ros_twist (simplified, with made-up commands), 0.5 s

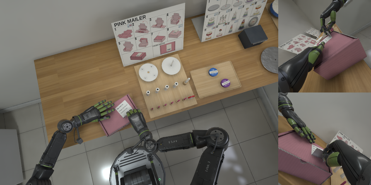R 485 -119 96, 52 12 -85, 83 17 53, 0, tips 21 60 112, 21 64 126, 5 47 120, -12 50 119, -27 56 109. L 543 44 38, 8 -36 -93, -19 91 -37, 21, tips 55 -104 74, 29 -136 106, 0 -145 111, -18 -145 98, -39 -123 85. Base. Camera 385 -142 1050, 22 -6 -97, -30 -95 0

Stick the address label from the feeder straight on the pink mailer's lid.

right_twist: {linear: {x: -0.015, y: -0.005, z: 0.038}, angular: {x: 0.00, y: 0.00, z: 0.00}}
right_gripper: {position: 0.000}
right_thumb: {thumb_x: -0.001, thumb_y: -0.009, thumb_z: 0.005}
right_index: {index_x: 0.001, index_y: 0.011, index_z: 0.005}
right_middle: {middle_x: 0.001, middle_y: 0.008, middle_z: 0.004}
right_ring: {ring_x: 0.000, ring_y: 0.003, ring_z: 0.002}
right_little: {little_x: 0.000, little_y: 0.000, little_z: 0.000}
left_twist: {linear: {x: -0.111, y: 0.063, z: 0.008}, angular: {x: -0.01, y: 0.00, z: 0.16}}
left_gripper: {position: 0.024}
left_thumb: {thumb_x: 0.000, thumb_y: 0.000, thumb_z: 0.000}
left_index: {index_x: -0.005, index_y: -0.009, index_z: -0.008}
left_middle: {middle_x: 0.006, middle_y: -0.013, middle_z: -0.012}
left_ring: {ring_x: 0.000, ring_y: 0.000, ring_z: 0.000}
left_little: {little_x: 0.000, little_y: 0.000, little_z: 0.000}
cmd_vel: {linear: {x: 0.000, y: 0.000}, angular: {z: 0.000}}
